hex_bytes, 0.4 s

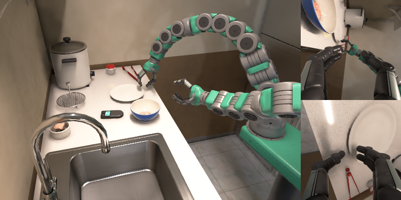R -33 666 1233, -37 93 -7, -88 -38 -28, 27, tips 0 -23 145, 12 21 146, -12 21 146. L 127 555 974, -73 12 68, -9 -99 8, 48, tips 0 33 146, 12 -32 147, -12 -32 147. Camera 718, 0 53 85, 100 -1 0

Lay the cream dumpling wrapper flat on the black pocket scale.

8997D4766825967A79C758008008008008008008008008008008008008008008009D3800800800800800800800800800
